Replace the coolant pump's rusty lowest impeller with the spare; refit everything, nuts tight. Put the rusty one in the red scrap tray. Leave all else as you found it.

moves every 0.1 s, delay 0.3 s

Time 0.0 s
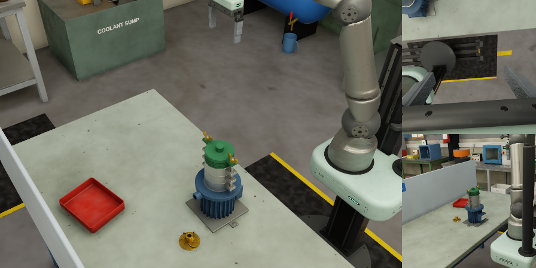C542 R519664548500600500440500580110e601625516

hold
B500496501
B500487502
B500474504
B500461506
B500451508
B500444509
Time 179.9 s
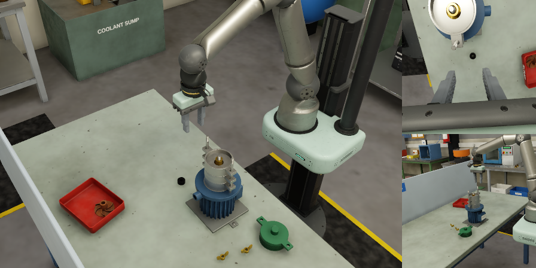C542 R493710489500600500420500440042e557627548

R488560510e469515501
R492559507e471516498
R496556504
R498551502
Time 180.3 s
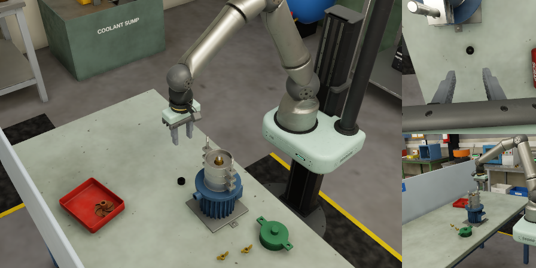C542 R486734495501600500421500439042e545633549

R500544501
R500537500
R500530500
R500524500
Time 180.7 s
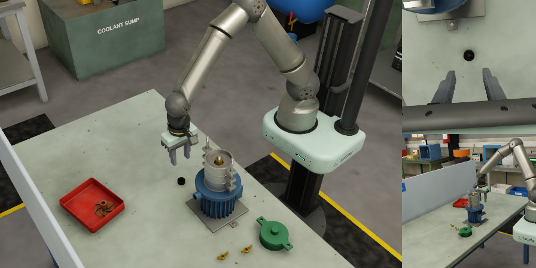C542 R484757497500600500421500439042e534640546

R500516500
R500511500
hold
R500501500
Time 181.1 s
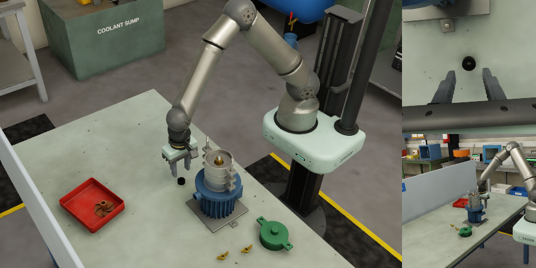C542 R485767497500600500421500439042e529644544

R500500500
hold
R500501500
R500506500
R500513500
R500518500
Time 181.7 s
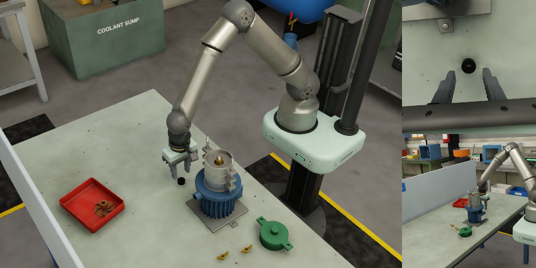C542 R484769497500600500421500439042e528646543

R500519500
R501516500
R501510499
hold
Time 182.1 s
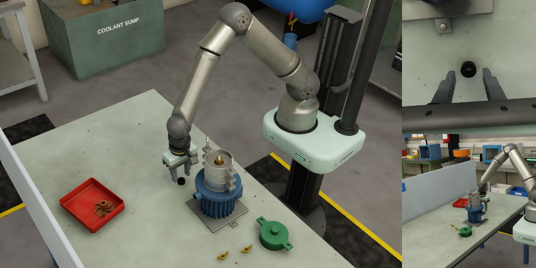C542 R484775497500600500421500439042e524649541

R499501500500500500460
R499500500500500500460
R500500500500500500469
hold
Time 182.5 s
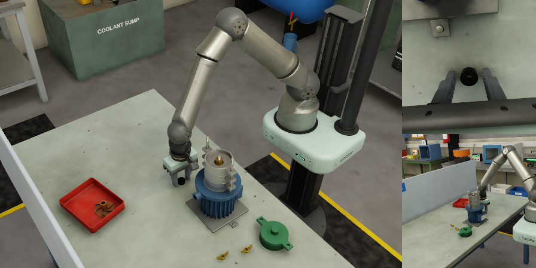C542 R485779496500600500421500439042e523651540

R500499500
R500493500
R500486500
R500476500
R500468500
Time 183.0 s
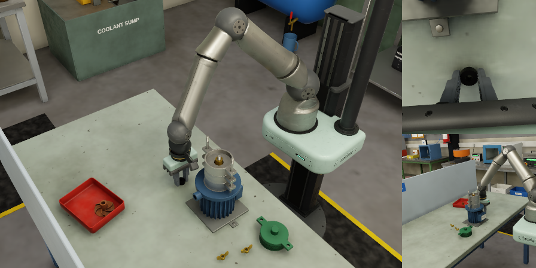C542 R485779496500600500421500439026e523651540

R500457500
R500449500
R500444500
R500441500500499500500
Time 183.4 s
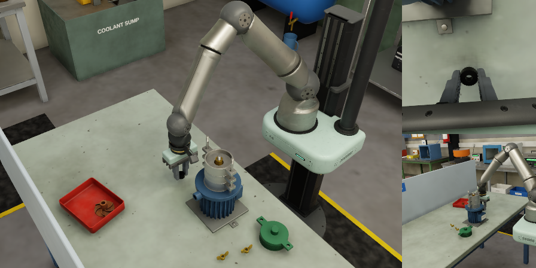C542 R485767496500600500421500439026e531643544

R502439498500493500500
R505439496500486500500
R509442492500481499500
R514444487500477499500
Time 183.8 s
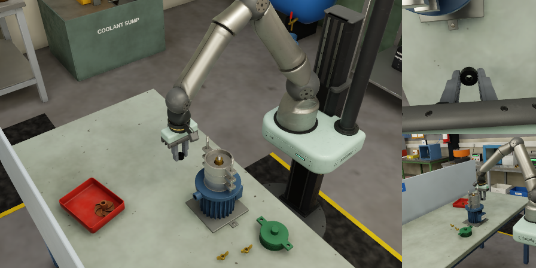C542 R485742496500600500422500438026e543634549

R520451482500475500500
R526458477500474500500
R530468472500472500500
R533479470500471500500
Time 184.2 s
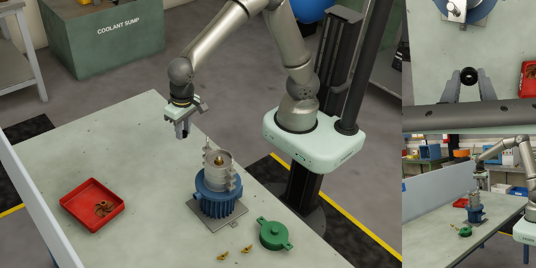C542 R490716492500600500444500417026e554628550

R534493470500471500500
R532505471500471500500e497501496
R526515476500471500500e491503496
R519521483500473499500
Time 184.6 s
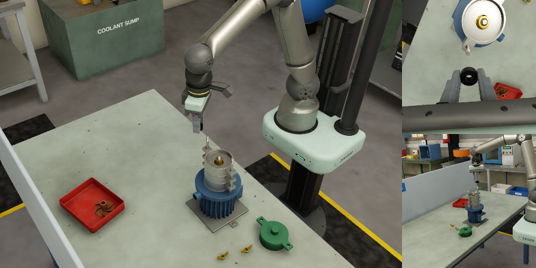C542 R503704480500600500484500401026e560626548

R512522489500475499500
R506521494500477500500
R503516498499480500500
R501510499499484500500
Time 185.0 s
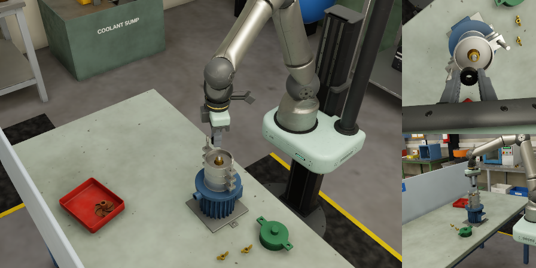C542 R514711470500600500527500404026e556628546

R500504500500491500500
hold
R500500500
hold
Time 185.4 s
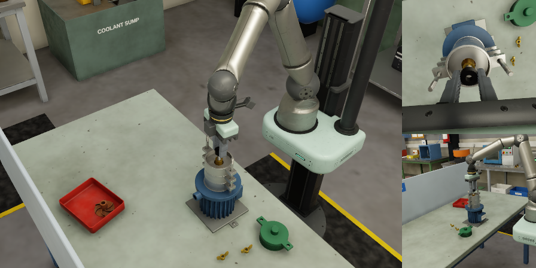C542 R515717470500600500552500415026e553629547

hold
R500502500
R500503500
R500504500
R500504500
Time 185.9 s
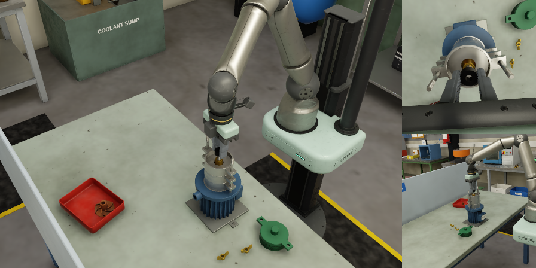C542 R515717469500600500553500415026e553629546

R500505500
R500505500
R500504500
R500504500
